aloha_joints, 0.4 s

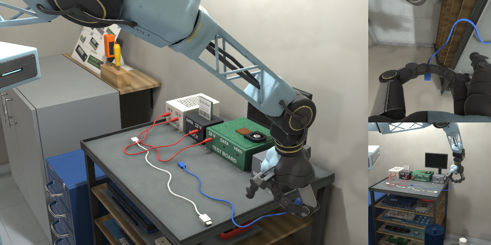R joints 0 76 43 75 -51 41 -103, 795 382 73, 4 20 -98, -91 40 4, 0, tips 0 -15 159, 30 102 173, 0 4 161, -30 102 173. Torso joints 680. Base. Camera 1010 -475 676, -46 79 -41, 86 51 0
[-0.005, 1.319, 0.745, 1.311, -0.887, 0.712, -1.801, 0.00, 0.000, -0.015, 0.159, 0.030, 0.102, 0.173, 0.000, 0.004, 0.161, -0.030, 0.102, 0.173, 0.680, 0.000, 0.000, 0.000]

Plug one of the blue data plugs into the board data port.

[-0.073, 1.262, 0.730, 1.472, -0.948, 0.665, -1.724, 0.00, 0.000, -0.002, 0.150, 0.030, 0.107, 0.171, 0.000, -0.017, 0.146, -0.030, 0.105, 0.171, 0.680, 0.000, 0.000, 0.000]
